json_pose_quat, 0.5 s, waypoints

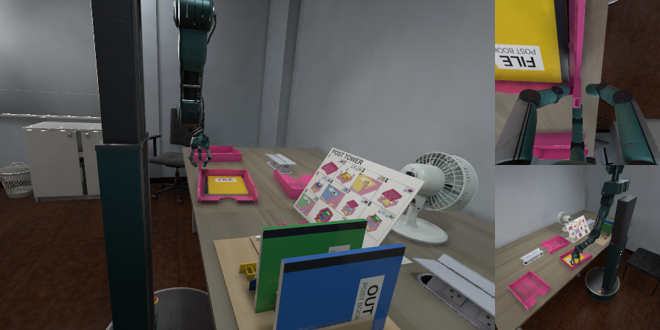R 147 432 847, 4 19 -98, -83 55 7, 31, tips 0 -24 152, 21 12 153, -21 12 153. Base. Camera 29 -840 1211, 27 92 -27, 96 -26 7
{"arm": {"position": [0.147, 0.432, 0.847], "rotation": [0.064, -0.469, 0.877, 0.076], "gripper": 0.031, "thumb": [0.000, -0.024, 0.152], "index": [0.021, 0.012, 0.153], "middle": [-0.021, 0.012, 0.153]}, "base": [0.000, 0.000, 0.000]}

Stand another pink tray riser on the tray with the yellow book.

{"arm": {"position": [0.163, 0.398, 0.884], "rotation": [0.069, -0.466, 0.879, 0.077], "gripper": 0.036, "thumb": [0.000, -0.027, 0.152], "index": [0.023, 0.013, 0.153], "middle": [-0.023, 0.013, 0.153]}}
